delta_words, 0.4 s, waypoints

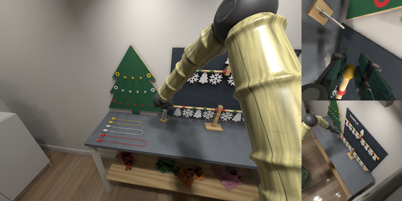R 151 483 747, 42 62 67, 10 -76 64, 23. Base. Head -6 30. Camera 654, 0 50 86, 100 0 0

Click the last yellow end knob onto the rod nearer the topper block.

R left 2 tipleft 1 open 17 B500500500 E500500
